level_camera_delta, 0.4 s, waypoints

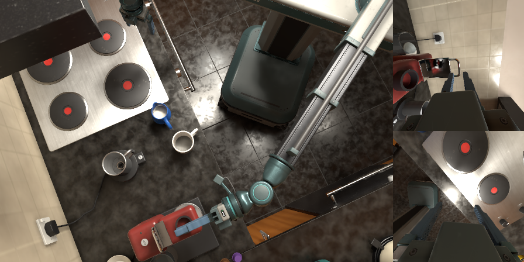R -202 1178 563, 0 100 0, -93 0 36, 80. L -44 966 -120, -90 11 -41, -10 -99 -5, 22. Camera 1353, 0 99 16, 100 0 0

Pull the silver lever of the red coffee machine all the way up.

R500500500500500500500 L553499524500500500549
